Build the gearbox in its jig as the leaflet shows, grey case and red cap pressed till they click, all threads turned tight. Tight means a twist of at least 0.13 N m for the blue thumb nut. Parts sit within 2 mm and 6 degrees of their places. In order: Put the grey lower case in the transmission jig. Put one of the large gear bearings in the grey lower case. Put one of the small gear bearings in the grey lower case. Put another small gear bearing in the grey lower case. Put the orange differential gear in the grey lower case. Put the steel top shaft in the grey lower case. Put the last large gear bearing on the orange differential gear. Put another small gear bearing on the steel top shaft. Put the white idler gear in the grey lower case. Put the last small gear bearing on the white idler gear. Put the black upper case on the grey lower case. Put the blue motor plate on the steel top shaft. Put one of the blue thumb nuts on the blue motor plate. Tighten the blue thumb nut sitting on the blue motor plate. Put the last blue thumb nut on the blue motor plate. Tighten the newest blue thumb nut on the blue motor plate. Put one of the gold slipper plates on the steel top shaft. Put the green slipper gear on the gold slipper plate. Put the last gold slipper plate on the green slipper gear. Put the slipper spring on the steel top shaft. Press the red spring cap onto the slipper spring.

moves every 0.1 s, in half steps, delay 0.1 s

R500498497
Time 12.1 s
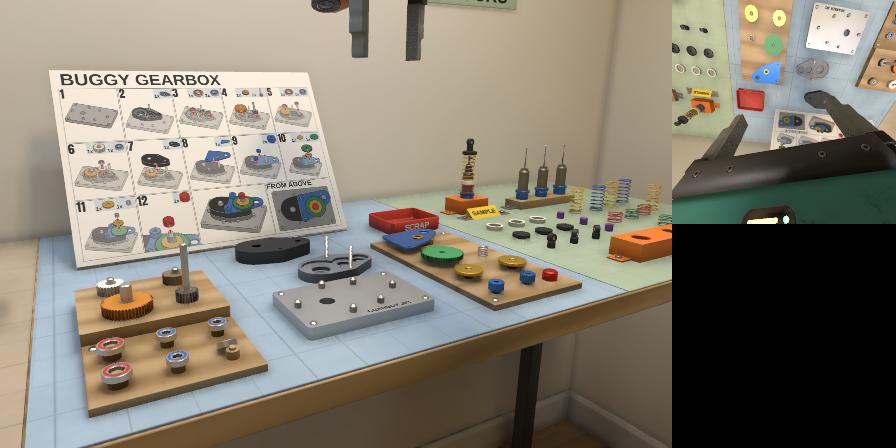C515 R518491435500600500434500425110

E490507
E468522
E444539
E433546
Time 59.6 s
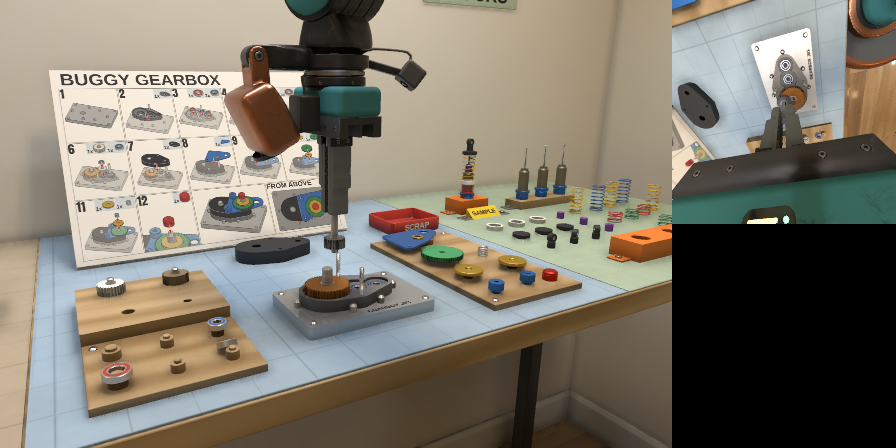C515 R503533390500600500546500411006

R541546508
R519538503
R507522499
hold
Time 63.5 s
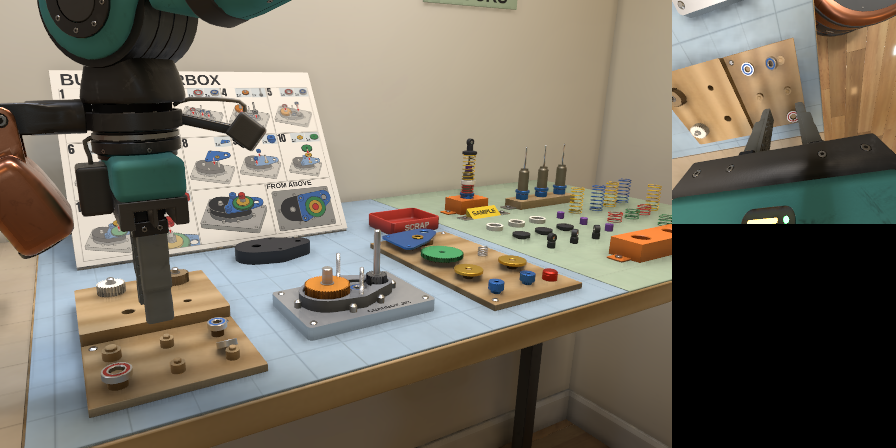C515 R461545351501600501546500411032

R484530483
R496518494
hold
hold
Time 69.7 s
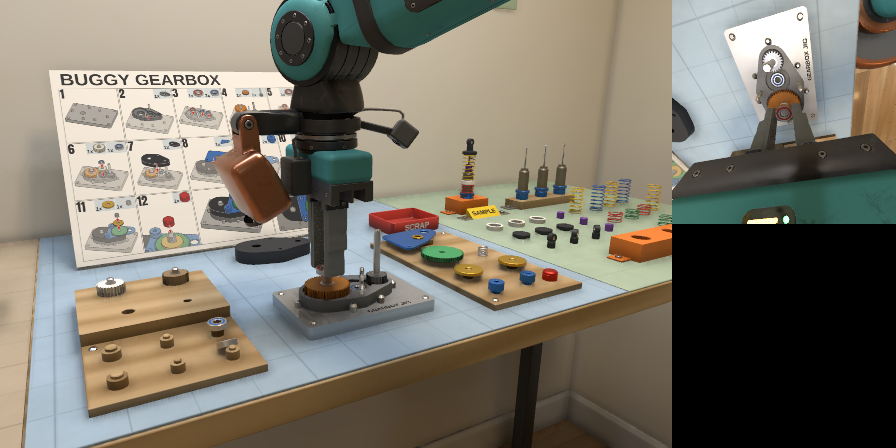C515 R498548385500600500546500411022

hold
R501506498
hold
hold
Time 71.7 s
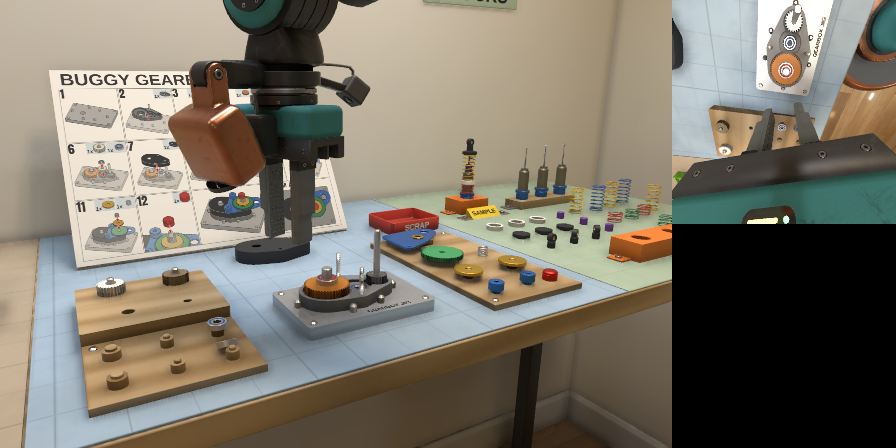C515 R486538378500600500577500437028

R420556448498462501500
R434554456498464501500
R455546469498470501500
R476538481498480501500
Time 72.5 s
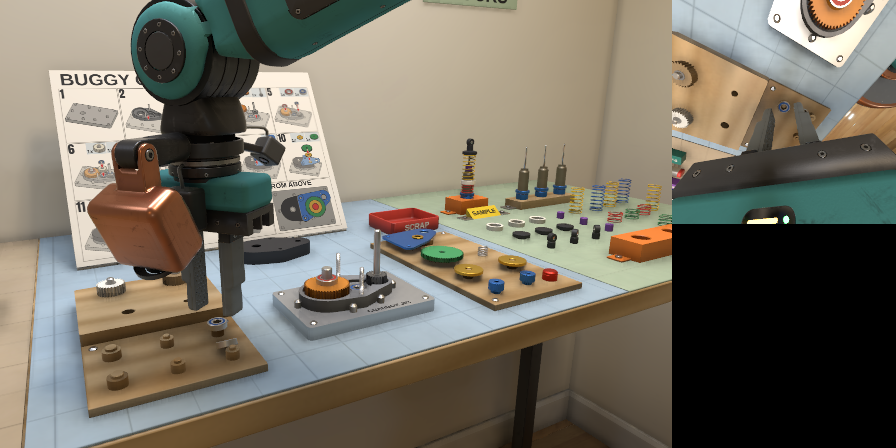C515 R471551368500600500592499462028

hold
hold
R502506499
R503512501
R503520501
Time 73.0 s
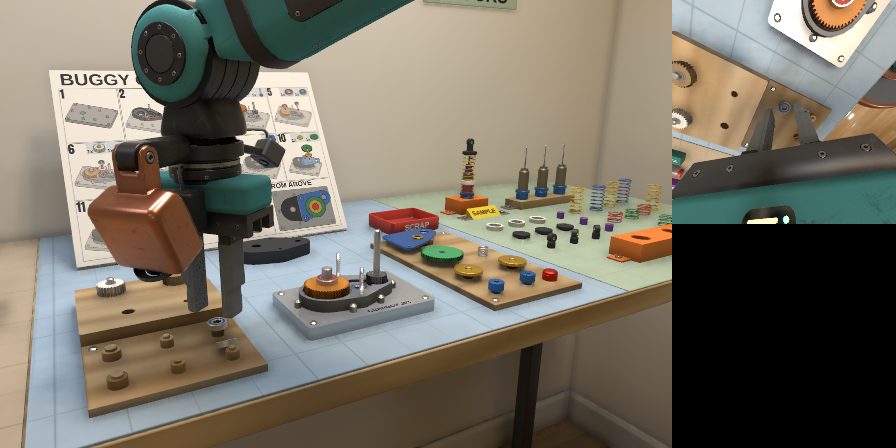C515 R471552368500600499592499462028

R502520499
hold
hold
hold
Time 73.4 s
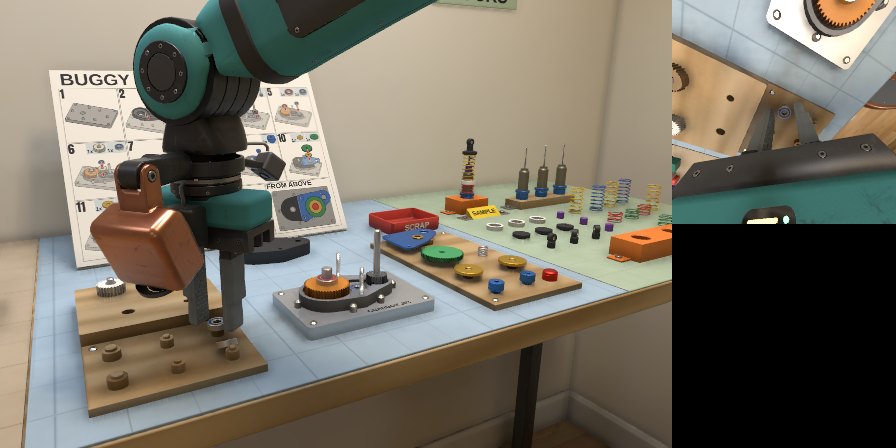C515 R471555368500600499592499462028

R502498499501500502472
hold
hold
hold
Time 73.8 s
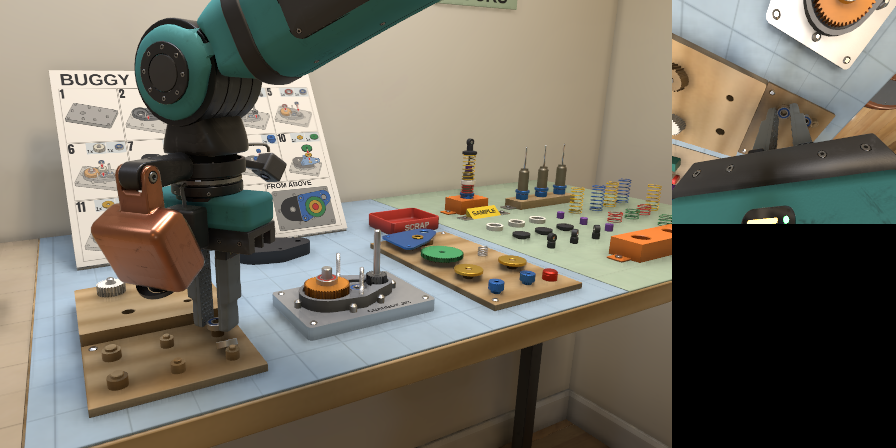C515 R471555368500600500592500462018

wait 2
R503486501500504500500
R508470503500510500500
R527450513500522500500
R551438526500534500500
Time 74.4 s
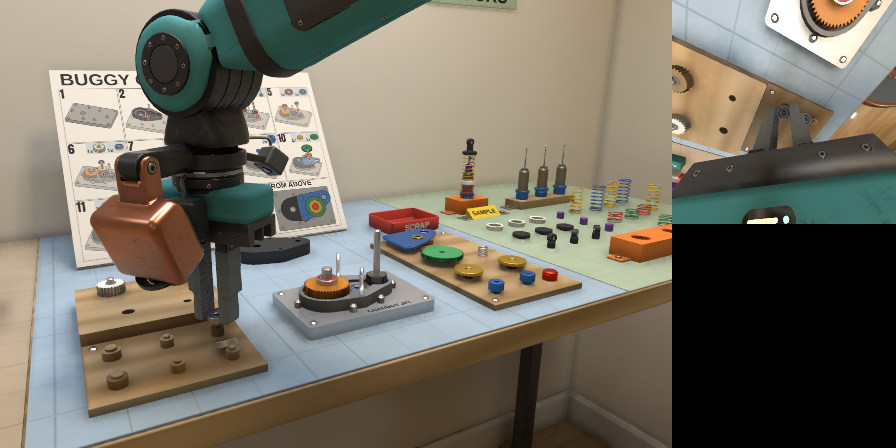C515 R472553369500600500591500459017

R578436543502542499500
R599440556502546499500
R610448563502548499500
R615452567502548499500
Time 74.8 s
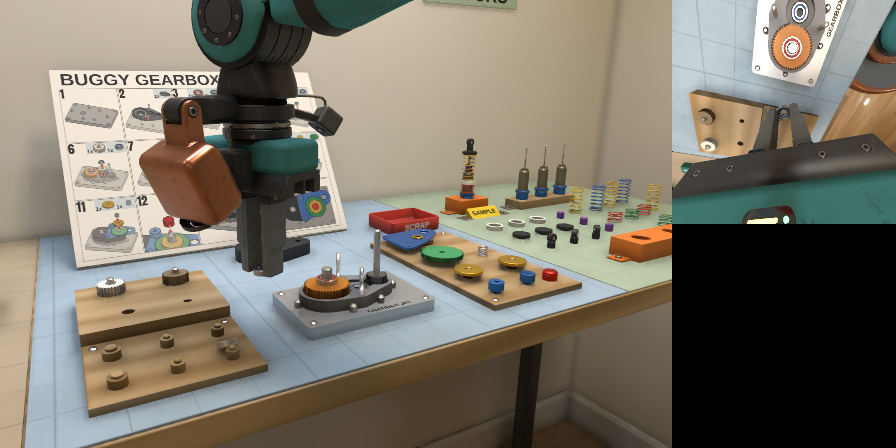C515 R484543376500600500579500438017

R616454567502546499500
R615458564501542499500
R601466556501540499500
R582480545501536498500
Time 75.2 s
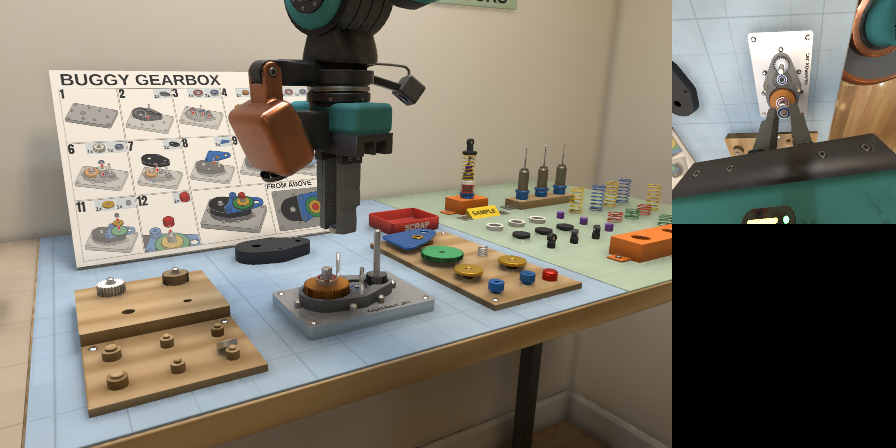C515 R503535387499600500560500420017

R552498530501528498500
R530512516501518498500
R513514505501510498500
R504508500
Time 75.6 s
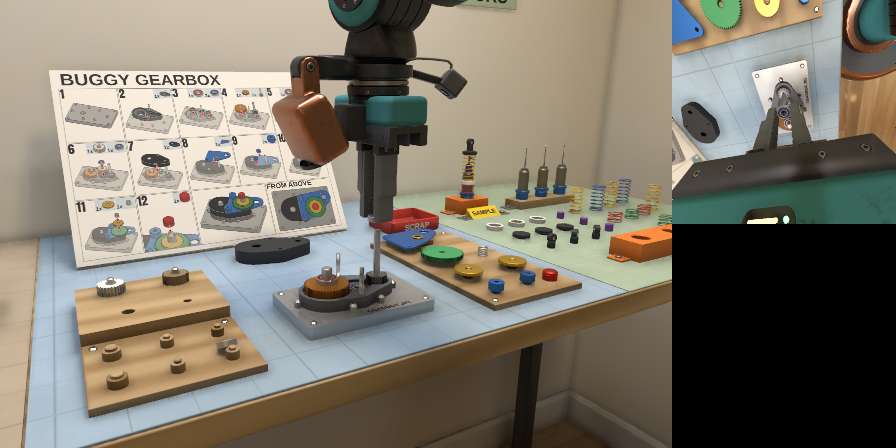C515 R512535392500600500547500412017

hold
hold
R501506498
R501514498
R501528498
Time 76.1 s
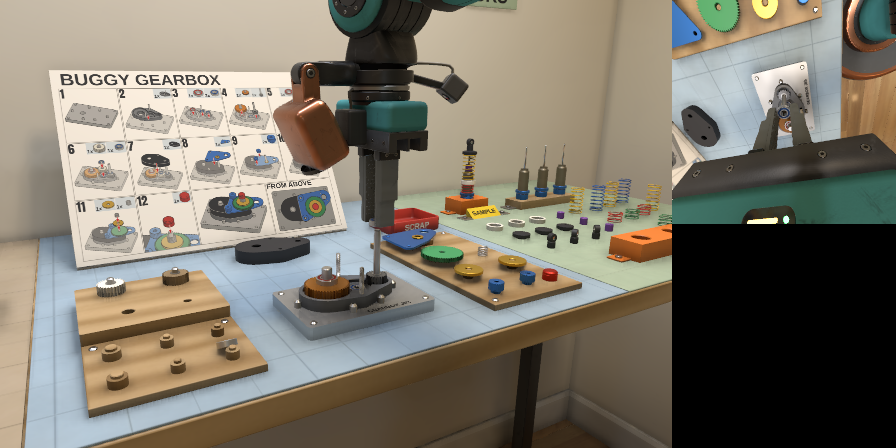C515 R512536392500600500546500411017

R501540498
R501552498
R501566498
R501564498
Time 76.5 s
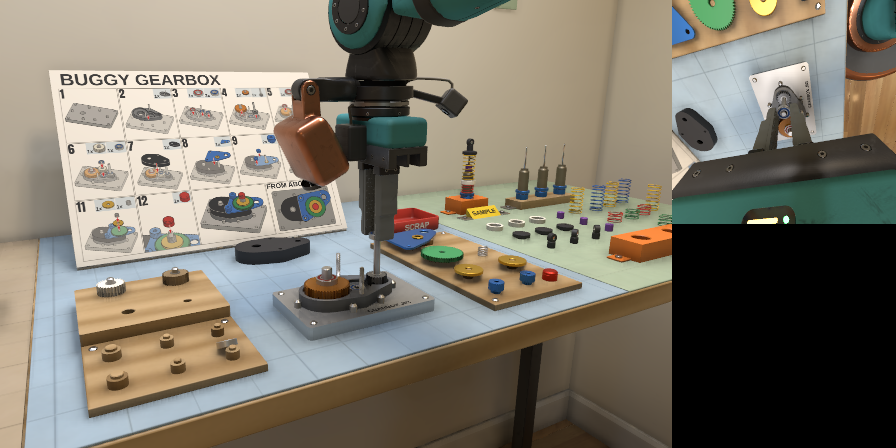C515 R512541392500600501546500411017

R503552499
R503534499
hold
hold
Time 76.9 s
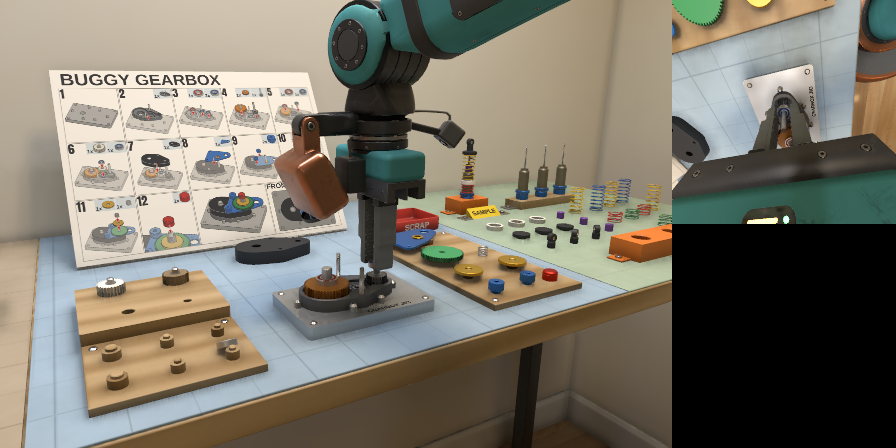C515 R512549392500600500546500411017

hold
hold
R502514496
R501518498
R501522498
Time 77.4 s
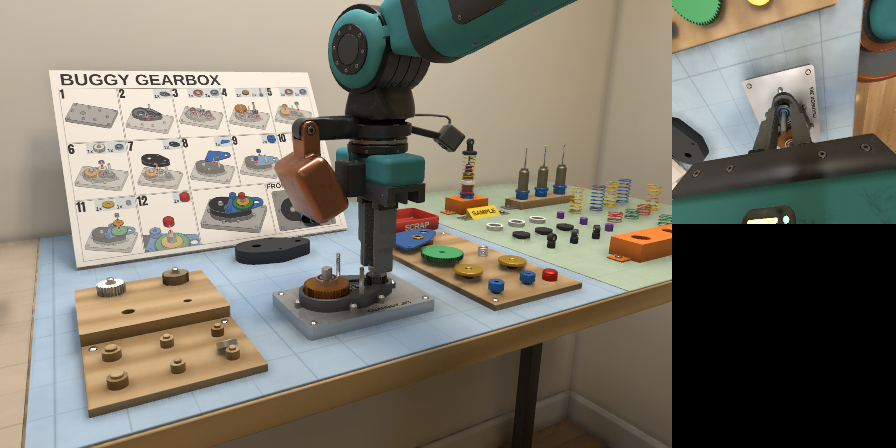C515 R512549392500600501546500411017

R503522499
hold
hold
hold
R501508498
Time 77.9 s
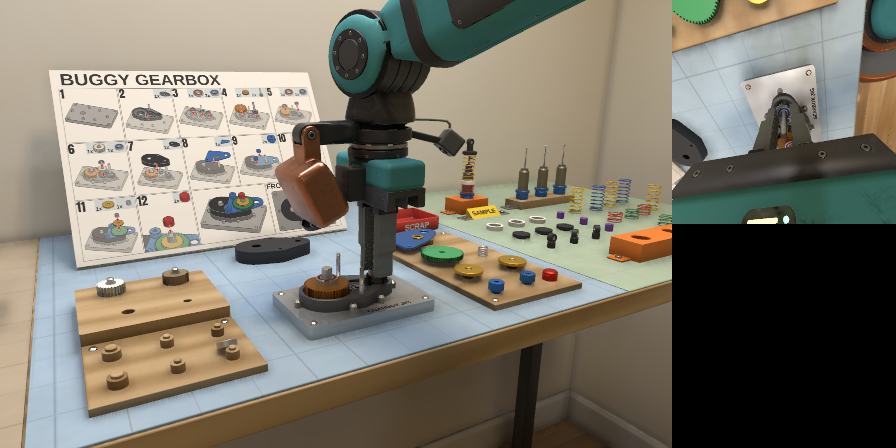C515 R512550392500600501546500411017

R501500498498500499510
R501498498500500500505
hold
hold
hold
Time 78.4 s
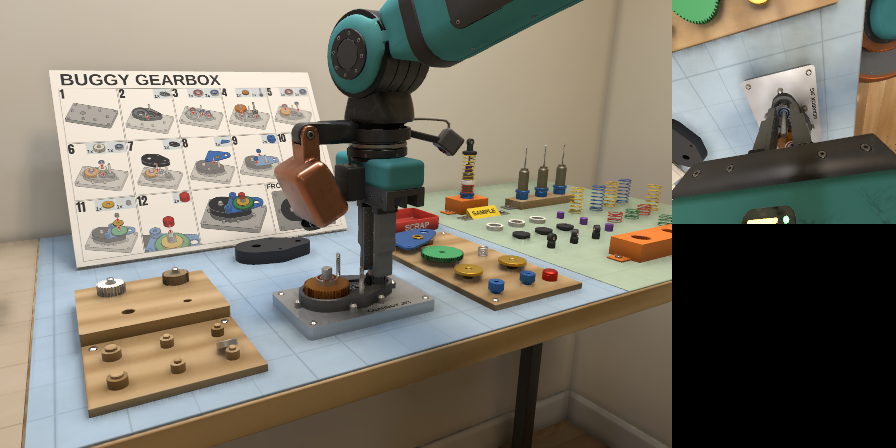C515 R512550392500600500546500411017

hold
hold
hold
R503496499
R503484499
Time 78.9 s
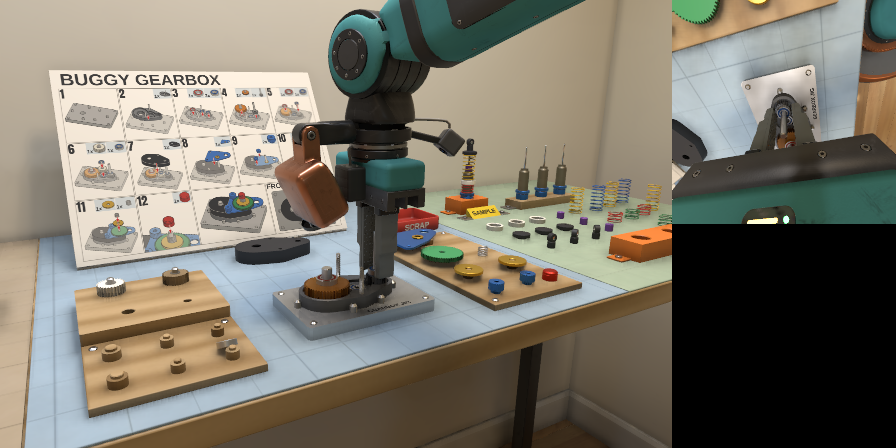C515 R512550392500600500546500411022

R501468498
R501436498
R501408498
R498380499
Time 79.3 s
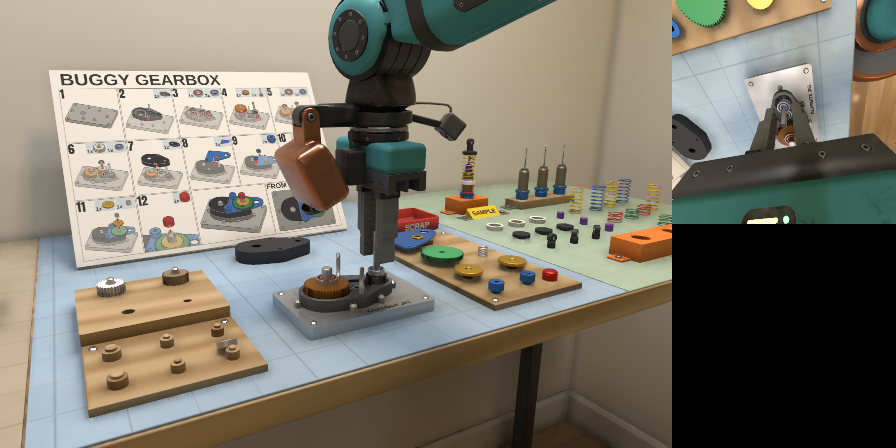C515 R512544392500600501546500411022

R492372498500500500503
R466388496
R435418495498500499505
R402466494
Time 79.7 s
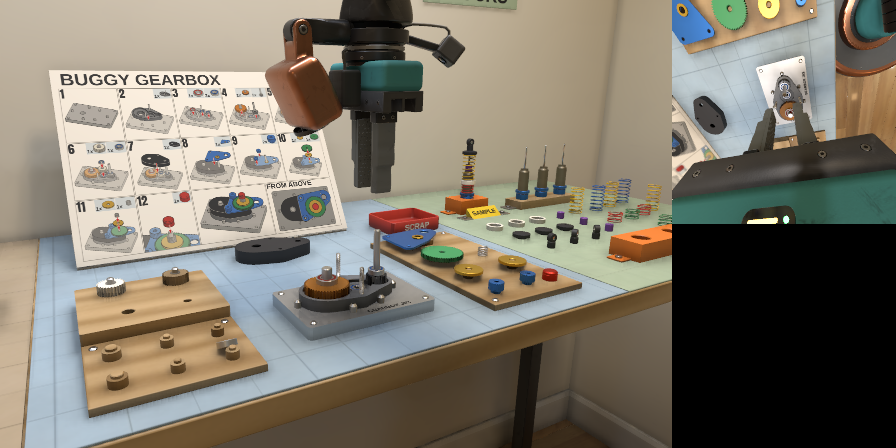C515 R509524392500600501546501411027

R379506494
R370532491
R368544490499500502505
R368548490
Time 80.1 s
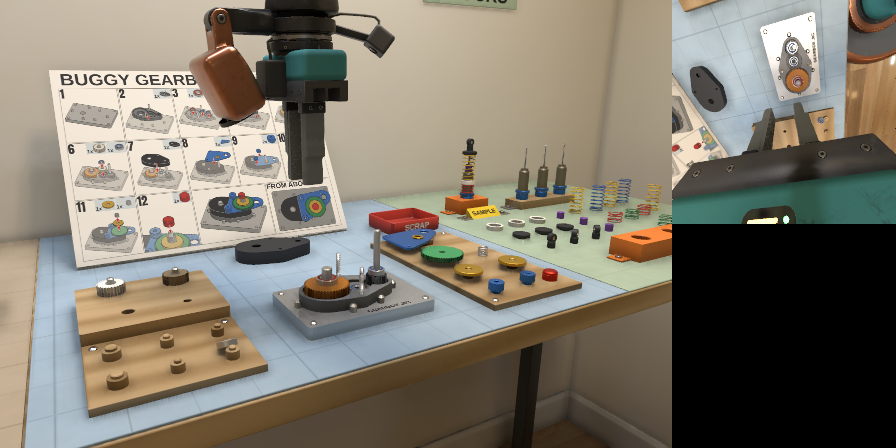C515 R489525391501600500546499411033

R367548492
R365548491
R365548491502500501504
R365548491
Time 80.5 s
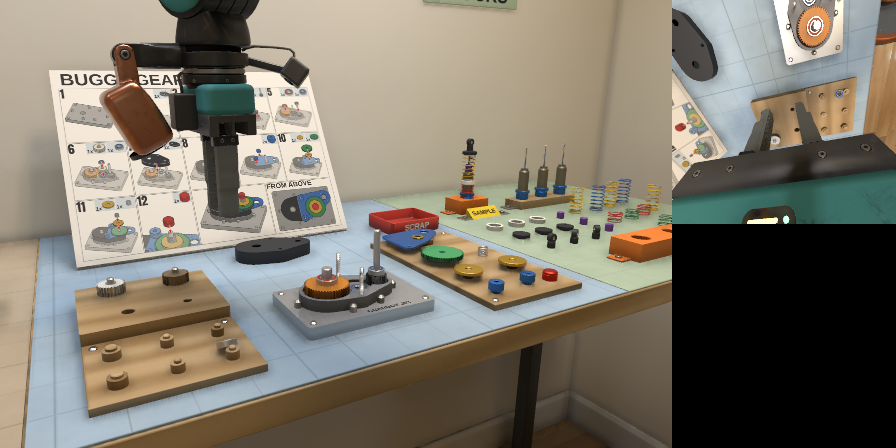C515 R467533390501600500546499411037

R369550493
R379548494499500502500
R399548495
R435542496
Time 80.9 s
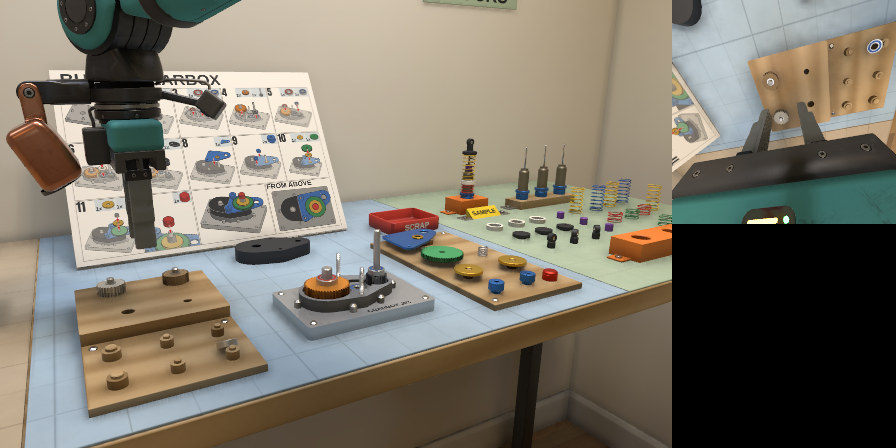C515 R445541388501600500546500411036

R466536496499500502503
R489522499
hold
hold
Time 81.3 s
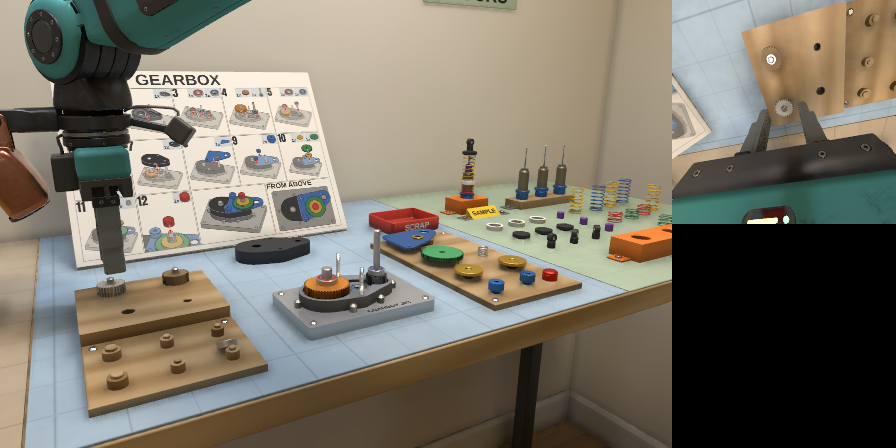C515 R439547388501600500546499411039

hold
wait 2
R503510499
R503522499
R503530499
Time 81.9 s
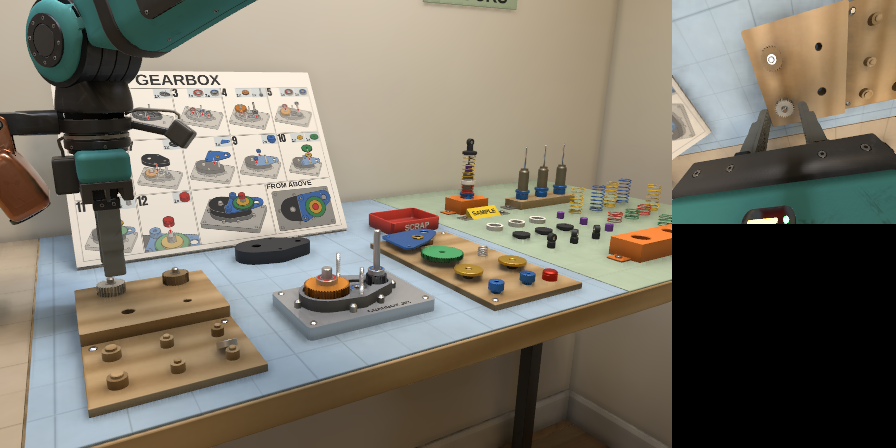C515 R439548388500600500546500411039

R503530499
R503522499
hold
hold
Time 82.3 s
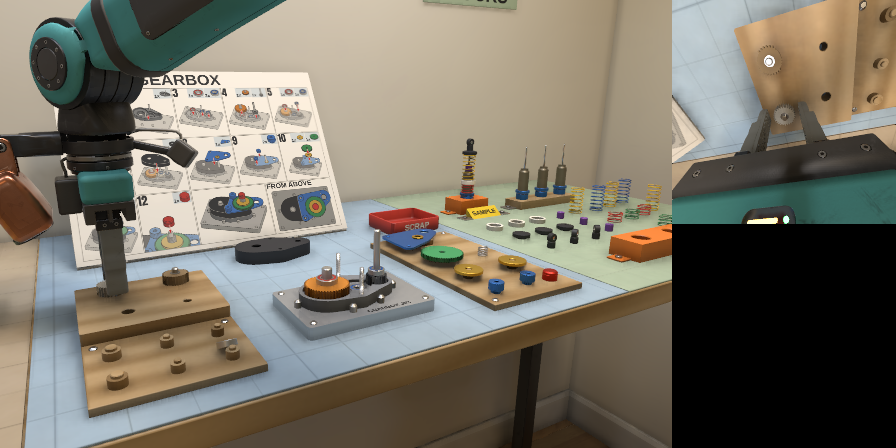C515 R439553388500600500546500411039

R502498501502500501480
hold
hold
hold
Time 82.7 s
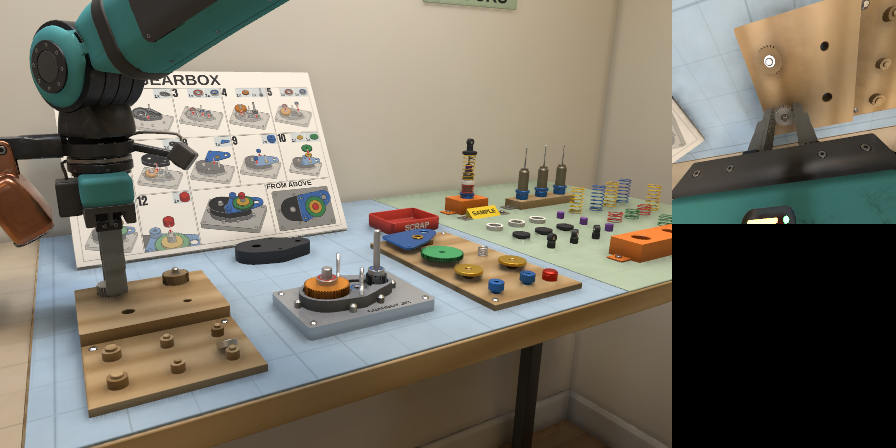C515 R439553388500600500546500411026

hold
R501498498500500500492
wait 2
R503486499
R506472501
R522448500
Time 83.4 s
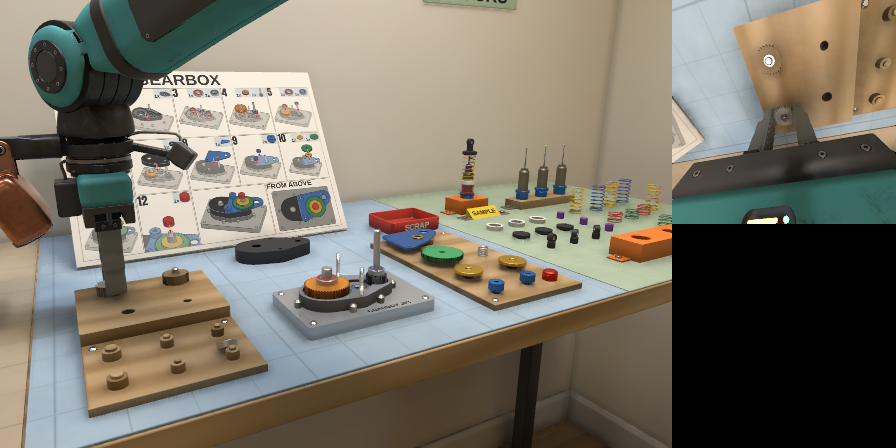C515 R439553388500600500546500411026

R542434501
R576436501500502500500
R605448502
R623462502
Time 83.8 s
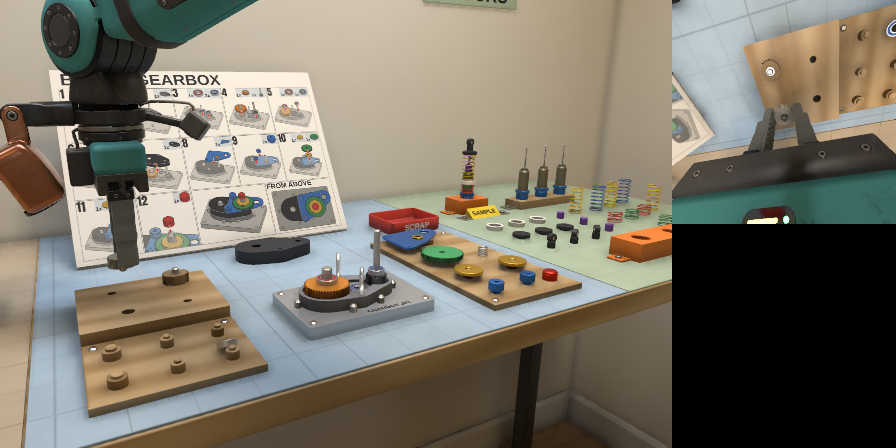C515 R445544388500600500546500411026

R631470502500502500500
R633474503
R633476502
R633478502
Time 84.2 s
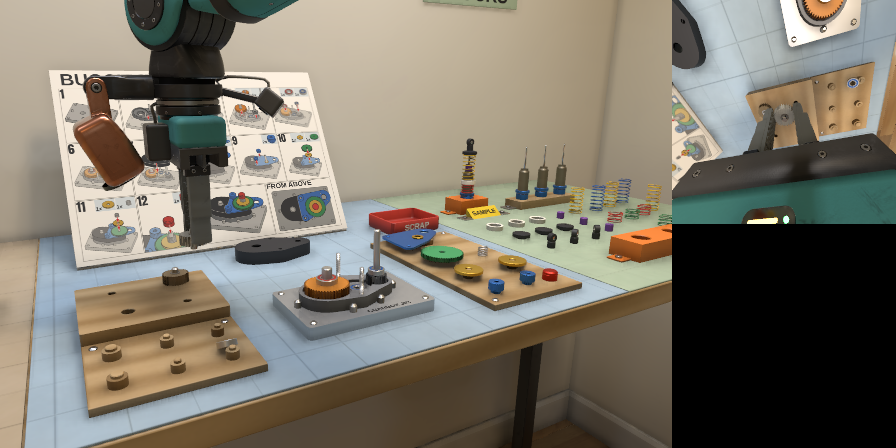C515 R465539389500600500545500411026

R633478502499502497500
R635478502
R632484503
R622508502500502500500
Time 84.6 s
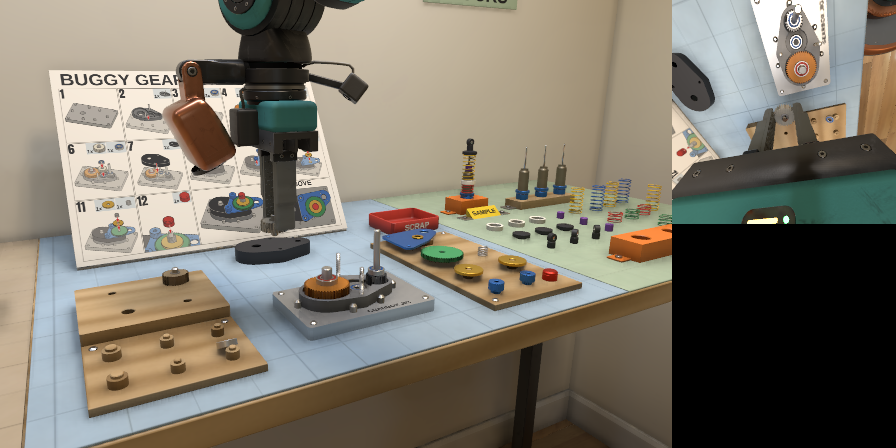C515 R488535389500600500544500410026

R605534500
R571554501501504498500
R540560499501502498500
R515552501
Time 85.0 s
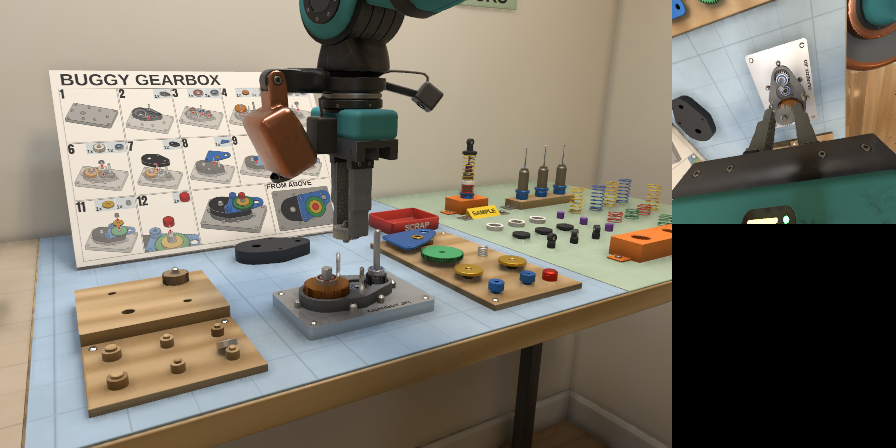C515 R506539390500600500543500410026

R507540499
R503522499
hold
hold
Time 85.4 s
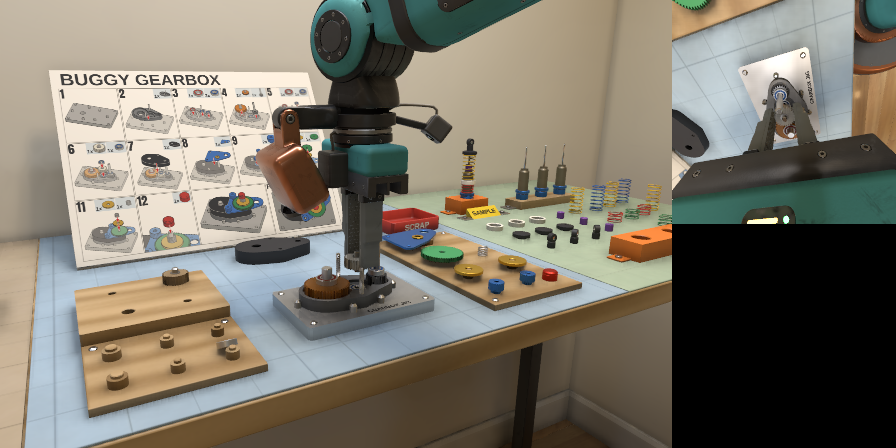C515 R508547390500600500543500410026

hold
R501504498
R501510498
R501518498
R500520500
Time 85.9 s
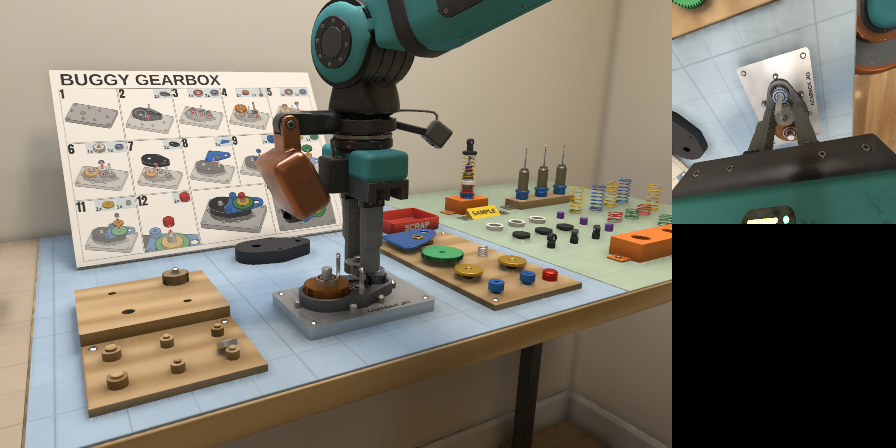C515 R508548390500600500543500410026

R503520499
R503518499
R503512499
R501506498
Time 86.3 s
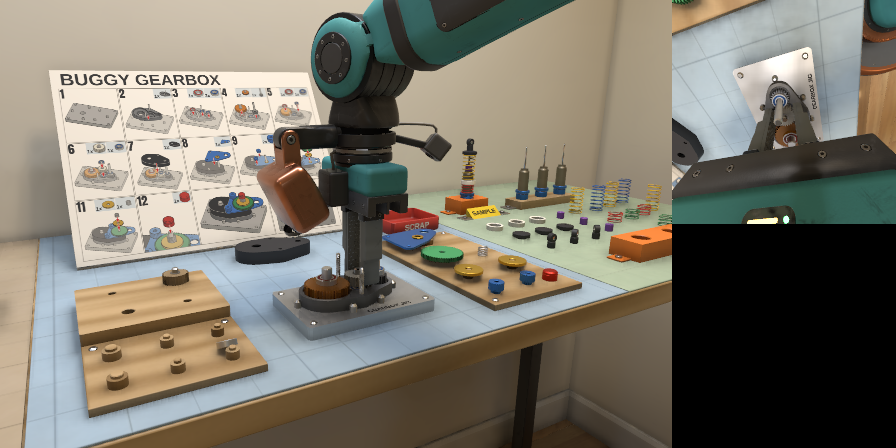C515 R508552390500600500543500410026

hold
hold
R501498498500500500510
R501498498500500500506
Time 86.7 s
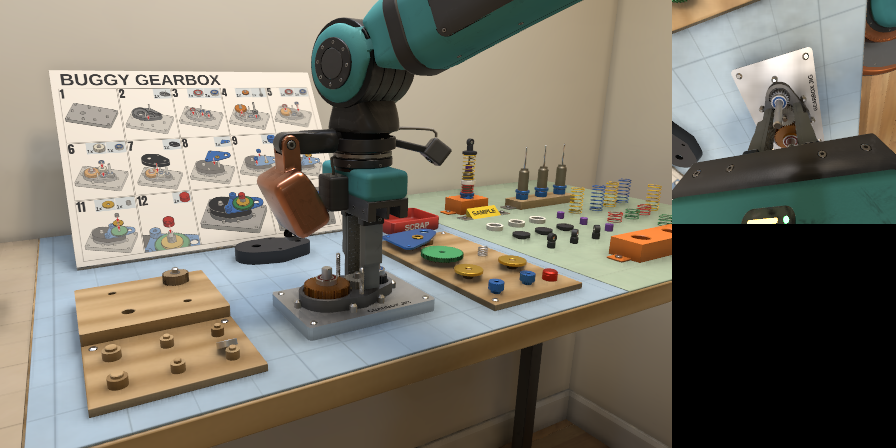C515 R508553390500600500543500410026

hold
hold
R502490501
R502478501
